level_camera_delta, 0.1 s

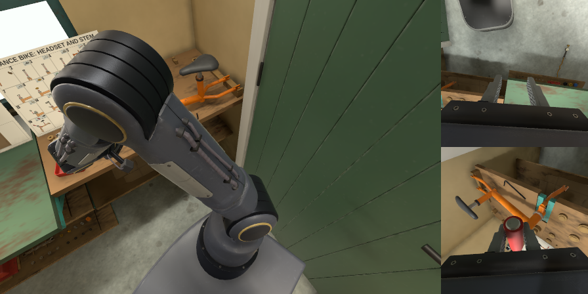R -264 518 406, 22 61 76, -58 71 -40, 29. L -466 441 32, 0 100 0, -78 0 -63, 46. Base. Camera 1511, 0 83 55, 100 0 0

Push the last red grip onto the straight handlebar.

R500501500500500500517 L500500500
